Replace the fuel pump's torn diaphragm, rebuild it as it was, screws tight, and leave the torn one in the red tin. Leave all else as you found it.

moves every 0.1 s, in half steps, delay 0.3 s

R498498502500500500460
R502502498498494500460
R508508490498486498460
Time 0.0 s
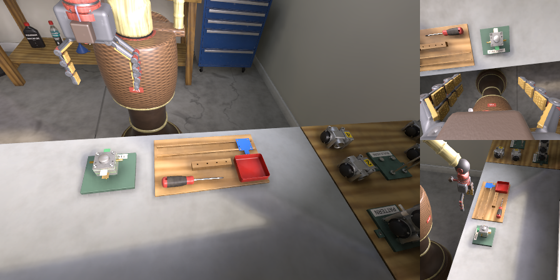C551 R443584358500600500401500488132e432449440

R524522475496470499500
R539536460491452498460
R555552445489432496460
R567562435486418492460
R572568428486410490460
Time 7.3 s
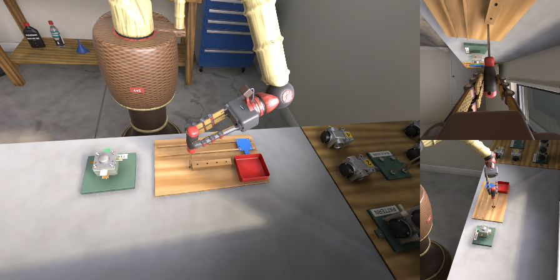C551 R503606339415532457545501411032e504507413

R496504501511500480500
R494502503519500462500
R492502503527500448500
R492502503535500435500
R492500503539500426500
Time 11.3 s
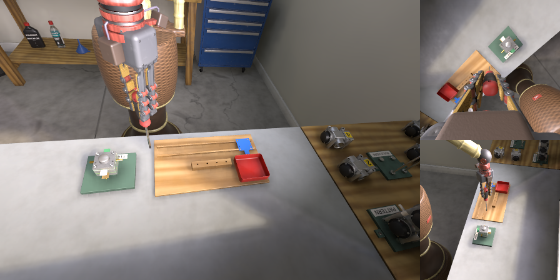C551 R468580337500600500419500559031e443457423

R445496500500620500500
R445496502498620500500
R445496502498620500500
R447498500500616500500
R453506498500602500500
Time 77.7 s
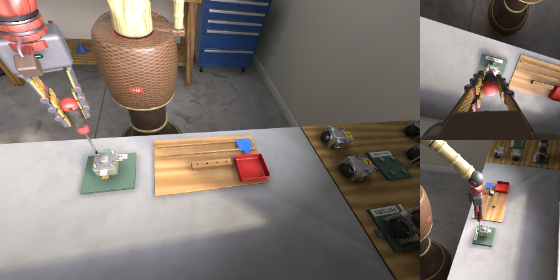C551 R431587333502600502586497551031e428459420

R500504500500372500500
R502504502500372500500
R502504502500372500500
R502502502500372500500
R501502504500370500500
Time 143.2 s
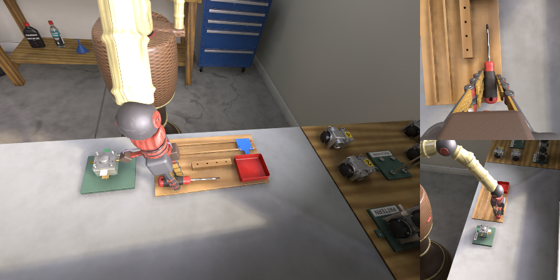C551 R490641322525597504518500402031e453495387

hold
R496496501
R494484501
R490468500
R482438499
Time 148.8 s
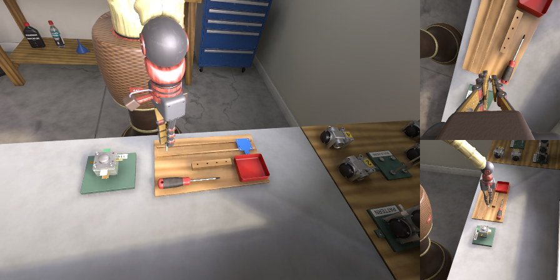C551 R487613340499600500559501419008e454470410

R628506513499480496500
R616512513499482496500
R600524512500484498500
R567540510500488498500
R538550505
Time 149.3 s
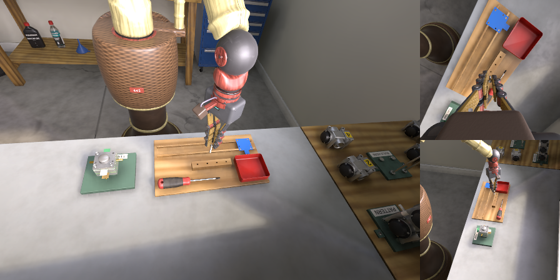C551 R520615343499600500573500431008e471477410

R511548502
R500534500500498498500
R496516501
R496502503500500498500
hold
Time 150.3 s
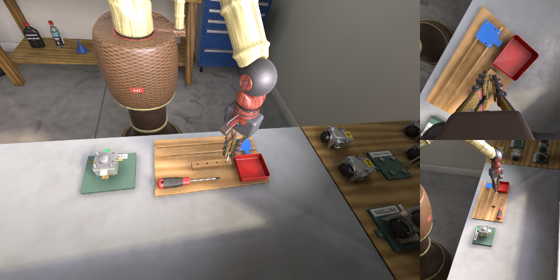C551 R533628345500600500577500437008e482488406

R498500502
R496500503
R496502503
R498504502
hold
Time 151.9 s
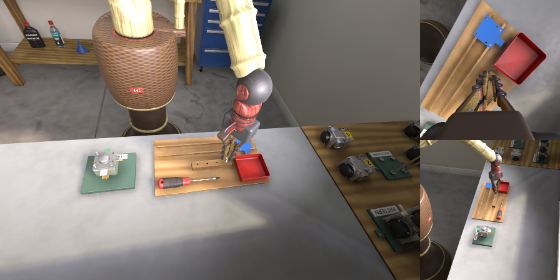C551 R533634345500600500577500437008e484492404

hold
hold
R498494502
R498482502
R496466503
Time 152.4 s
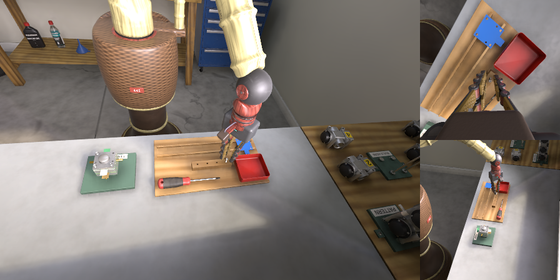C551 R533634345500600500577500437018e484492404

R492440499500504500500
R479424498500512500500
R449422489500534500500
R413436481500556500500
R384462475502574500500
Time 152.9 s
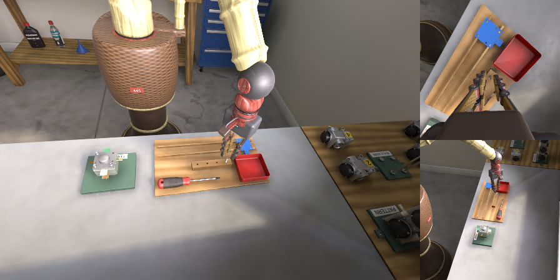C551 R532628345500600500577500436018e482488406

R370482469502584500500
R364496468502590500500
R366496468500592502500
R364494470500590502500
R364496470500590502500
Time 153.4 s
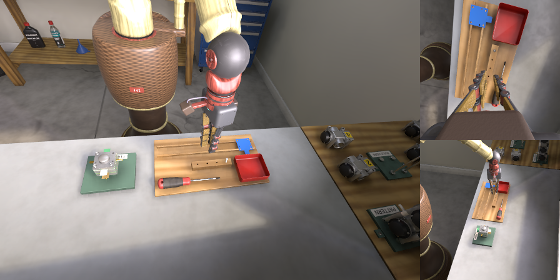C551 R511615340501600500536500407018e468477408

R362496470500590502500
R364496468500590502500
R364496468500590502500
R368498469498588502500
R388506476498574502500
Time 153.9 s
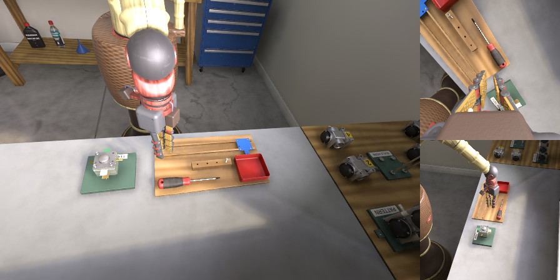C551 R477615331501600500458501409018e451474404

R416518483500556502500
R453526490500532502500
R483528495
R498516500
hold
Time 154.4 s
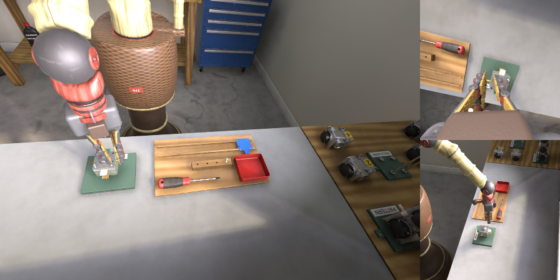C551 R447617324501600500410501457018e437475400

hold
hold
R498504500
R500510500
R498514500
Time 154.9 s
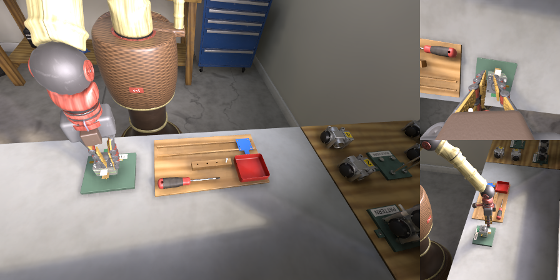C551 R445621323500600500408500462018e436477398

R498512500
R498506502
hold
hold
R498496502500500500489
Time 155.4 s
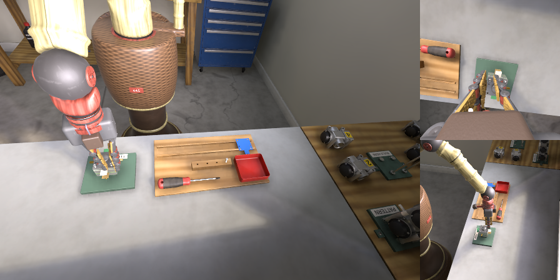C551 R445624323500600500408500462018e436479396

hold
hold
hold
hold
hold
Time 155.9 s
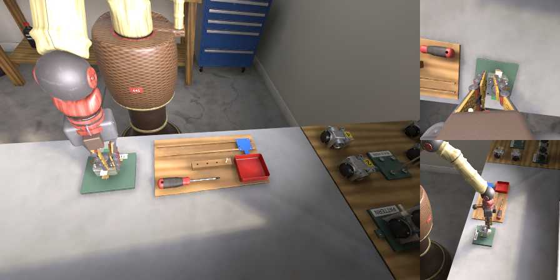C551 R445624323500600500408500462015e436479396

hold
R498496502500500498497
hold
hold
hold
hold
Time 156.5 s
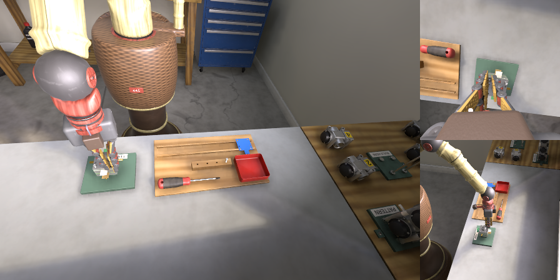C551 R445624323500600500408500462008e436479396

hold
R498486502
R498470502
R498444502
R507430503
R540442509
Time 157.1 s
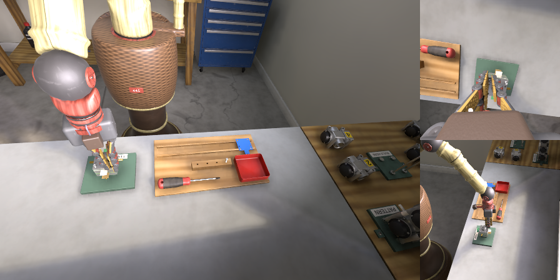C551 R445624323500600500408500462008e436479397

R579466518
R613490526
R627500529500502500500
R634506532
R632508533
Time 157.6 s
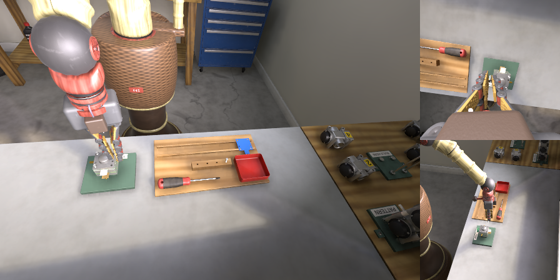C551 R450612324501600500408500462008e439472403

R632506531
R632506531500502498500
R632506531
R630508531
R623514530502502498500
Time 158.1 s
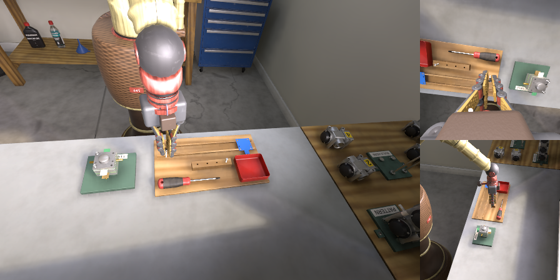C551 R486613332499600500407499463008e456474406

R608522525
R575538519
R541552511
R513550506
R502536502
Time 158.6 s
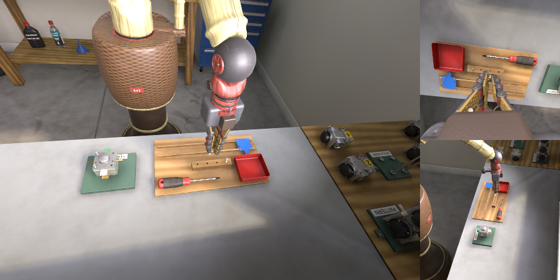C551 R519617339499600500407499464008e473481407

R498516500
hold
hold
hold
R496502503
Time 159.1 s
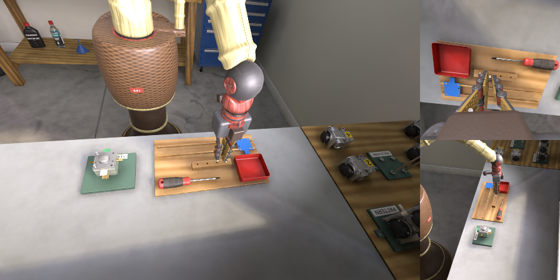C551 R524627341499600501407500464008e478487404

R496506501
R496506501
R498502500
R496504503
R496504503
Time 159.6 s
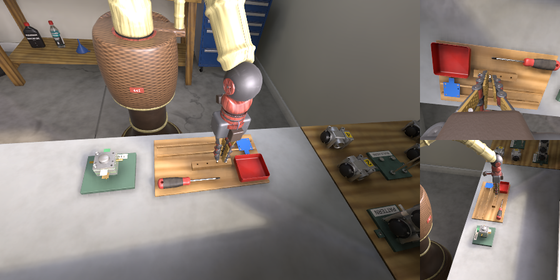C551 R524629341500600500407500464008e478488404

hold
R498498502
Re508500490
hold
hold
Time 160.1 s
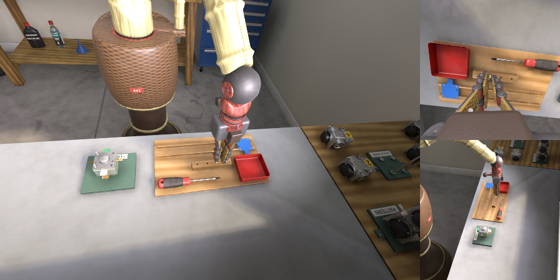C551 R524630341500600500407500464008e478489403

R498502502
R498510502
R498514502
R498512500498500500510
R498506500
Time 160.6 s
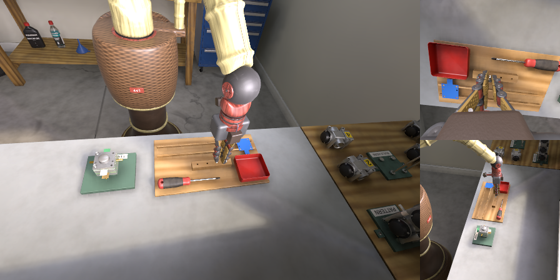C551 R524631341500600500407500464008e479489403

hold
hold
R496496503
hold
R498494502
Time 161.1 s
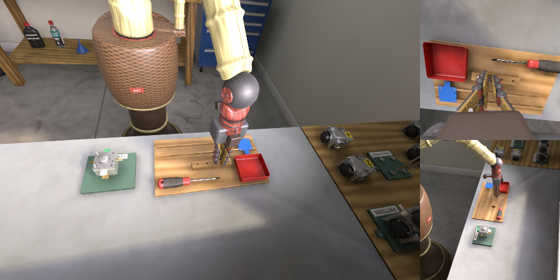C551 R524634341500600500407500464008e479491402

R498484502
R498470502
R494448501500502500500
R484430499500506500500
R460422493500518498500
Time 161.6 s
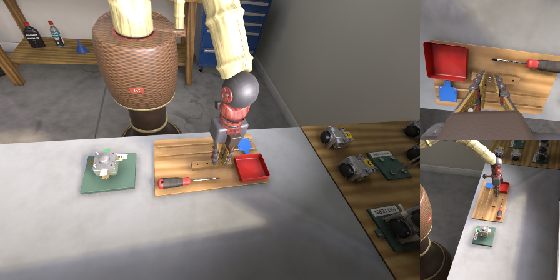C551 R524634341500600500407500464018e479490402

R431430488502532500500
R401454482502546500500
R384478477500554500500
R374494476500560500500
R374494476500562500500
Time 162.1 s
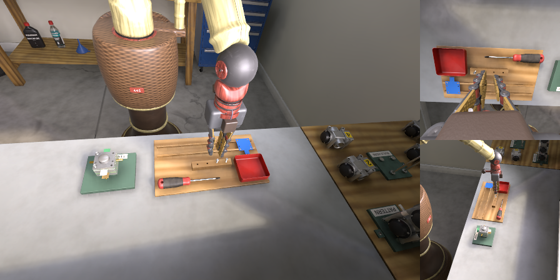C551 R517618339500600500403500476018e472480406

R372496479500562502500
R372496479500560502500
R372494477500560502500
R373494474500560500500
R374496476500560502500
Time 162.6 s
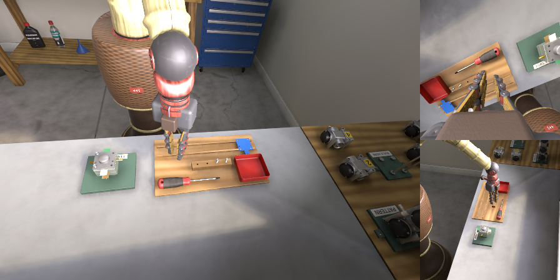C551 R486615333501600500404501527018e456474405

R372496477500560502500
R372496477500560502500
R378498478498558502500
R401510482498546502500
R431522488500532502500
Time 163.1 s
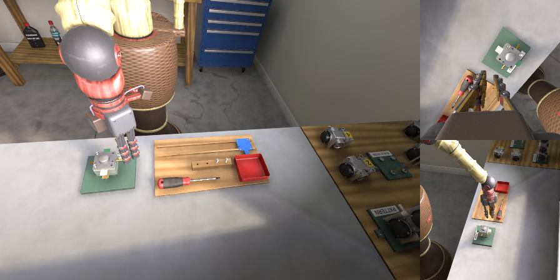C551 R454615326501600500431500573018e440473402

R464528494500516502500
R487524498498506502500
R500514502
hold
hold
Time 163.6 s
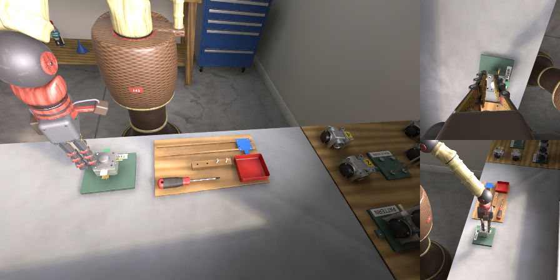C551 R432619322500600501461500592018e429476398

hold
R498504500
R498510500
R498514502
R500510502
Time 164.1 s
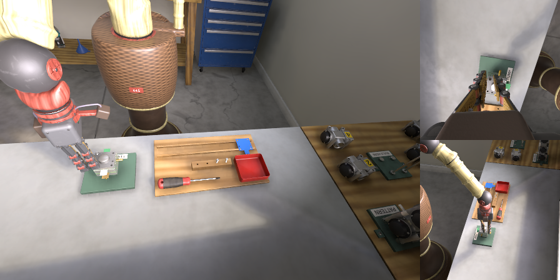C551 R432621322500600500462500592018e430477397

R500506502
hold
hold
R498496502500500498489
hold
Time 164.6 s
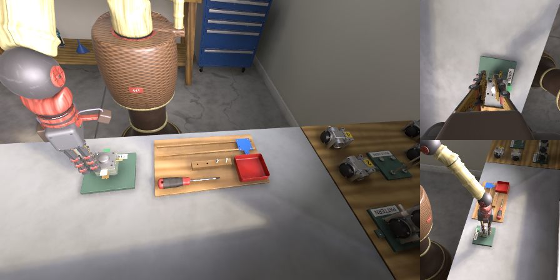C551 R432624322500600500461500592018e430479396

hold
hold
hold
hold
hold
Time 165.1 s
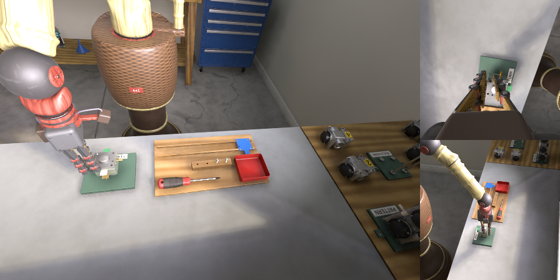C551 R432624322500600500461500592018e429479395

hold
hold
hold
R498486502
R498472502
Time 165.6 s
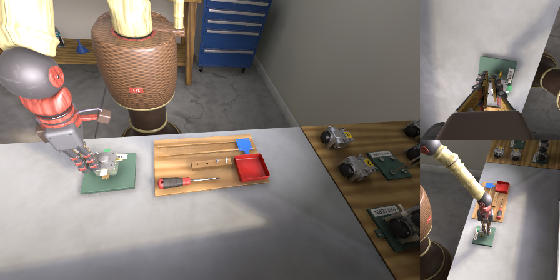C551 R432624322500600500461500592008e429479395

R498450502
R505438503
R528440509500496500500
R560458515502490502500
R593480521502484502500
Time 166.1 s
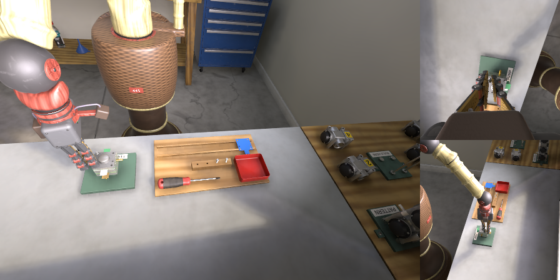C551 R432621322500600500461500592008e429477398

R614498524500480500500
R623506526500478498500
R623506528500478498500
R623504528500478498500
R623506528500478498500
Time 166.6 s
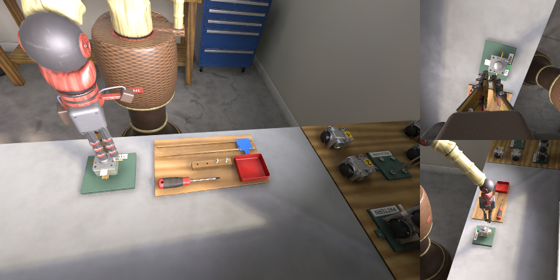C551 R449611325499600500453500588008e438472403

R623506526500478498500
R623506528500480498500
R621504529502480498500
R619506527502478498500
R608514523500480498500
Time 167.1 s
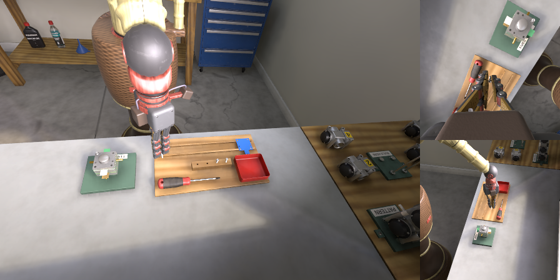C551 R481614332499600499436500577008e453473405

R589526520500484498500
R557542514500490498500
R530550507500494498500
R509546504
R500530502
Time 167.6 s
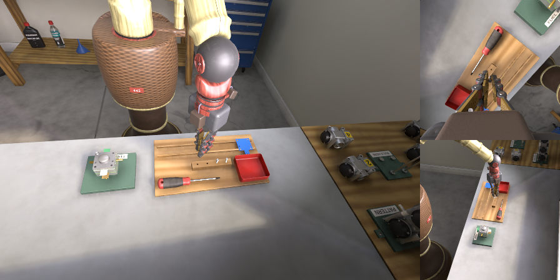C551 R508617338499600500425499566008e469479406

R496514503
R496504503
hold
hold
R496500501
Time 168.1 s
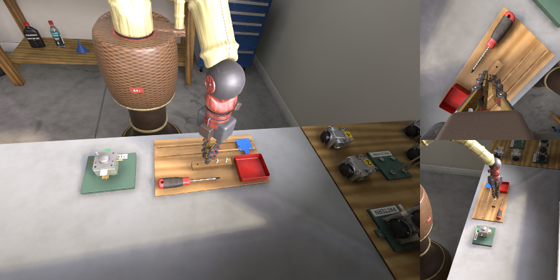C551 R514628339500600500422500563008e473485403

R496504501
R496506501
R498504500
R498502502
R498502502
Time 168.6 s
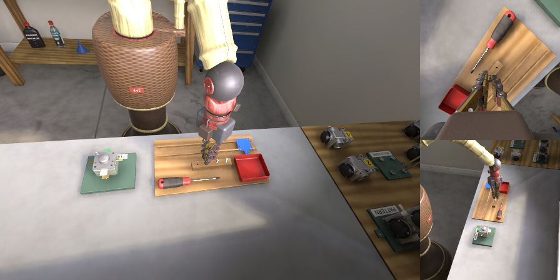C551 R514629339500600500422500563008e473485403

R498502502
hold
hold
hold
R496502503
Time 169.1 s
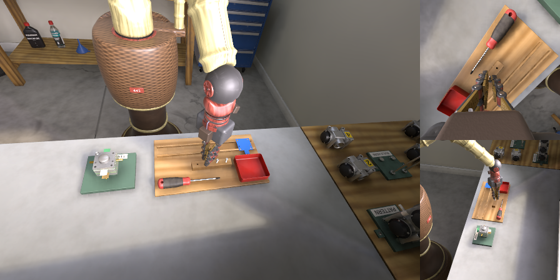C551 R514630339500600500422500563008e473487402

R496510503
R498514502
R500512500500500500510
R498506500
hold
hold
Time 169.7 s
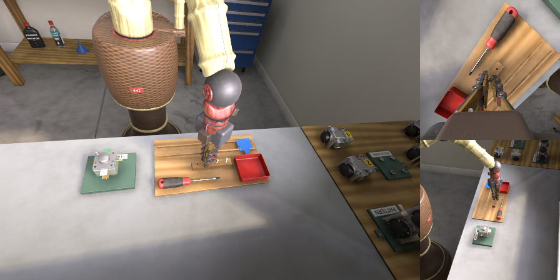C551 R514633339500600500422500563008e474488401

hold
hold
R498494502
R498484502
R498468502
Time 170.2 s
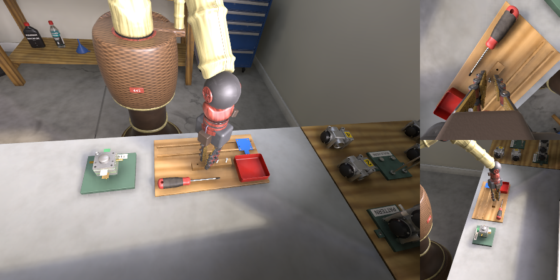C551 R514634339500600500422500563018e474489401

R494444501500504498500
R484426501500510500500
R455422500500528500500
R426432497500550500500
R394458497502572500500
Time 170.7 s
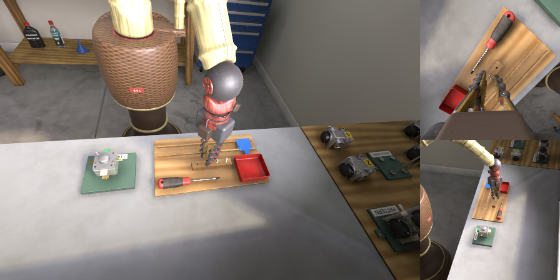C551 R514629339500600500423500564018e473485403

R377480496502586500500
R369496496502592500500
R369496494500594500500
R367494494500594502500
R367494496500594502500
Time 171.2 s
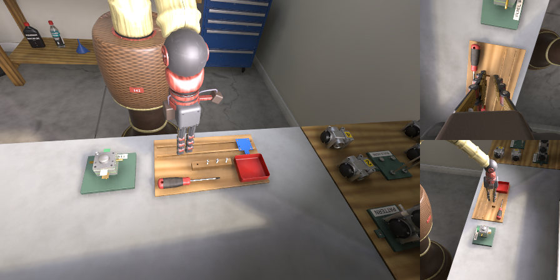C551 R494616338501600500461500592018e459474407

R367496494500592502500
R367498494500592502500
R367496494500594502500
R371498495500590502500
R394508497500574502500
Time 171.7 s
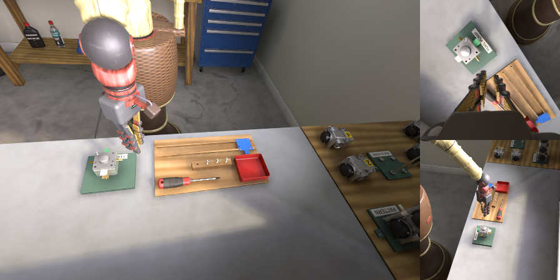C551 R461615336501600500542500591018e443470408

R424520498498554502500
R459528499498528502500
R486528501498510502500
R498516500
hold
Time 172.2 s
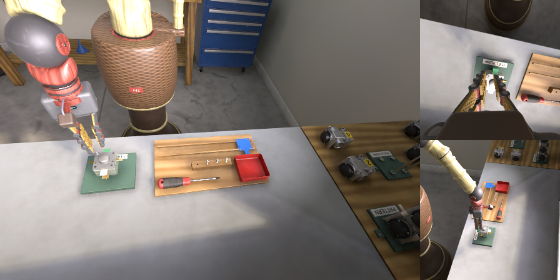C551 R431618335501600500592499540018e430470406

Re503500481
R499496504500500500500
hold
R500500502
R500504502
